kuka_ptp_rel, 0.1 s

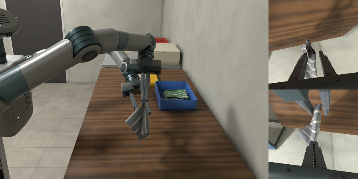R joints 123 -8 -125 59 -69 115 -41, 660 -87 269, -2 -71 -71, 100 -3 0, 3. L joints 108 36 -112 106 121 -16 -32, 661 -26 173, 27 -82 -49, 96 23 14, 38. Torso joints 567. Base. Camera 613 -1009 676, 0 93 -37, 100 1 2

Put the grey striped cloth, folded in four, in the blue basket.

R: PTP_REL {A1 0.01, A2 0.03, A3 0.00, A4 0.06, A5 0.01, A6 -0.02, A7 0.03}
R: GRIP(1.1)
L: PTP_REL {A1 5.62, A2 -4.28, A3 -8.79, A4 1.84, A5 2.24, A6 8.69, A7 1.87}
